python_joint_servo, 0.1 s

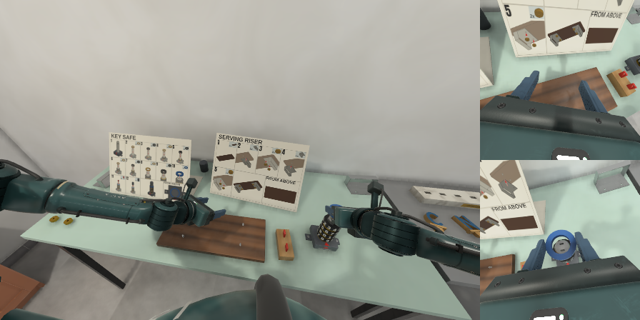R joints 66 68 -92 129 19 -63 -99, 469 -255 965, 73 -1 -68, 1 -100 2, 57. L joints 84 57 -124 122 2 -37 -91, 461 163 914, 67 -37 -64, -48 -88 1, 78. Torso joints 461. Base. Camera 115 13 1403, 79 12 -60, 15 -99 0
right.servo_j([1.153, 1.178, -1.610, 2.258, 0.327, -1.108, -1.733])
right.gripper.move(0.057)
left.servo_j([1.470, 0.994, -2.166, 2.131, 0.030, -0.647, -1.586])
left.gripper.move(0.078)
torso.move(0.461)
base.move(0.000, 0.000, 0.000)

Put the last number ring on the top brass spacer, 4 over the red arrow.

right.servo_j([1.147, 1.179, -1.612, 2.258, 0.318, -1.105, -1.728])
right.gripper.move(0.047)
left.servo_j([1.470, 0.993, -2.166, 2.130, 0.030, -0.646, -1.586])
